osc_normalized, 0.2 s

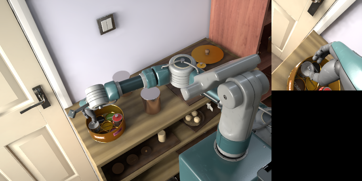R 586 221 89, 0 1 -100, 99 15 0, 31, tips 15 25 125, 24 71 125, 7 70 125, -10 42 60, -22 40 55. Base. Camera -173 320 900, 67 -28 -69, -51 -85 -14

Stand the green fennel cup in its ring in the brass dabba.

[-0.002, -0.041, 0.177, 0.000, 0.000, -0.008, 0.22, 0.000, 0.000, 0.000, 0.000, 0.000, 0.000, 0.000, 0.000, 0.000, 0.000, -0.007, 0.011, -0.001, 0.000, 0.007, 0.000, 0.000, 0.000]
